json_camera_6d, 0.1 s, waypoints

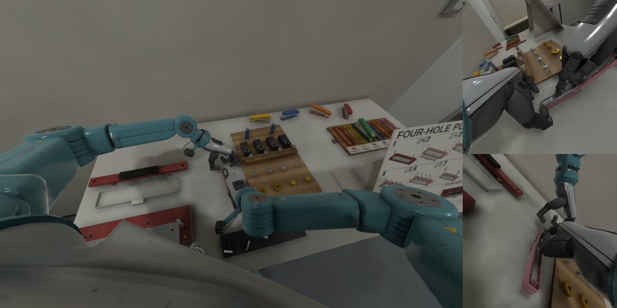R 7 139 540, -3 50 86, -26 -84 48, 0, tips 26 83 88, 22 111 122, 7 44 74. L -24 57 594, 9 82 56, -96 21 -16, 21, tips 16 -22 106, 17 -72 108, 6 -44 73. Base. Camera 533, 0 -60 -80
{"right": {"position": [0.007, 0.139, 0.540], "rotation": [-0.965, 0.212, -0.157, -0.262, -0.838, 0.479], "gripper": 0.000, "thumb": [0.026, 0.083, 0.088], "index": [0.022, 0.111, 0.122], "middle": [0.007, 0.044, 0.074]}, "left": {"position": [-0.024, 0.057, 0.594], "rotation": [0.254, 0.524, -0.813, -0.963, 0.213, -0.165], "gripper": 0.021, "thumb": [0.016, -0.022, 0.106], "index": [0.017, -0.072, 0.108], "middle": [0.006, -0.044, 0.073]}, "base": [0.000, 0.000, 0.000]}

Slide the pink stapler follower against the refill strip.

{"right": {"position": [0.008, 0.130, 0.523], "rotation": [-0.964, 0.215, -0.155, -0.264, -0.832, 0.488], "gripper": 0.000, "thumb": [0.026, 0.084, 0.087], "index": [0.022, 0.102, 0.125], "middle": [0.007, 0.044, 0.074]}, "left": {"position": [-0.026, 0.051, 0.601], "rotation": [0.225, 0.309, -0.924, -0.963, 0.212, -0.164], "gripper": 0.022, "thumb": [0.016, -0.022, 0.106], "index": [0.017, -0.072, 0.108], "middle": [0.006, -0.044, 0.074]}, "base": [0.000, 0.000, 0.000]}
